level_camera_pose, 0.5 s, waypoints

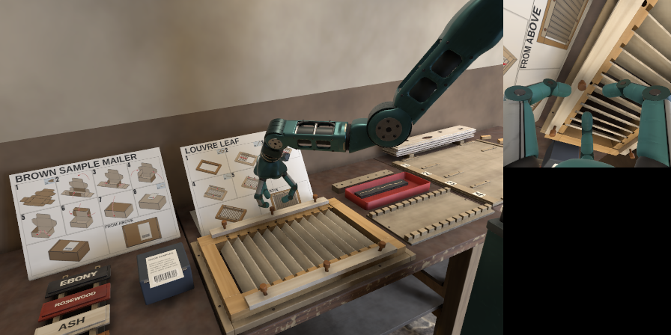R 31 468 834, 2 100 -4, 39 -4 -92, 52, tips 0 -35 139, 29 17 139, -30 17 139. Base. Camera 1369, -3 38 92, 100 8 0
R508617459502600496539496408052t500500500i500500500m500500500 B500500500

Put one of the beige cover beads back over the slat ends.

R508632458502600495539495408052i500500499
